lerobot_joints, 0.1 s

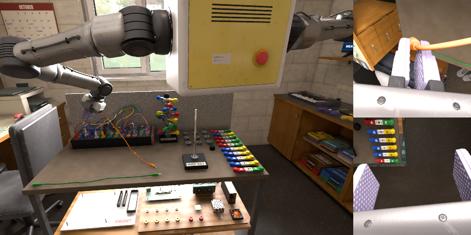R joints 124 84 -112 125 99 -98 40, 366 -420 471, 0 0 -100, 0 -100 0, 94. L joints 64 73 -95 113 45 -89 25, 404 489 219, 5 54 -84, -41 -76 -51, 10. Torso joints 510. Camera -514 268 528, 91 -23 -36, -25 -97 -1
{"right_j1.pos": 124.1, "right_j2.pos": 84.4, "right_j3.pos": -112.2, "right_j4.pos": 124.7, "right_j5.pos": 99.3, "right_j6.pos": -97.9, "right_j7.pos": 40.2, "right_grip.pos": 100, "left_j1.pos": 64.2, "left_j2.pos": 72.8, "left_j3.pos": -94.7, "left_j4.pos": 113.2, "left_j5.pos": 45.4, "left_j6.pos": -88.7, "left_j7.pos": 25.2, "left_grip.pos": 11, "t1.pos": 509.9}

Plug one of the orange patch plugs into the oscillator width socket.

{"right_j1.pos": 124.2, "right_j2.pos": 84.3, "right_j3.pos": -112.1, "right_j4.pos": 124.6, "right_j5.pos": 99.5, "right_j6.pos": -98.0, "right_j7.pos": 40.2, "right_grip.pos": 100, "left_j1.pos": 66.7, "left_j2.pos": 70.7, "left_j3.pos": -94.2, "left_j4.pos": 113.6, "left_j5.pos": 48.5, "left_j6.pos": -88.2, "left_j7.pos": 34.2, "left_grip.pos": 0, "t1.pos": 508.6}
